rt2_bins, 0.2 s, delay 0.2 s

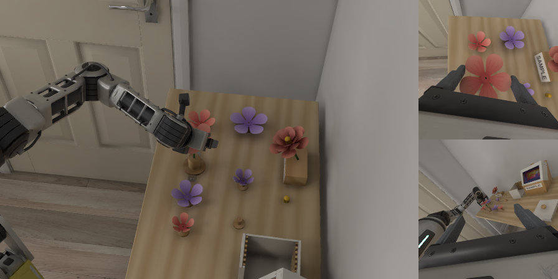R 310 -53 298, 21 98 -7, 88 -22 -43, 110. L 285 595 127, -12 62 -78, 98 20 0, 98. Base. Camera 834 -147 1221, -36 53 -77, 82 57 1

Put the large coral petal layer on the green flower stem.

0 128 128 128 128 128 128 0 128 128 121 128 128 128 29 128 128 128
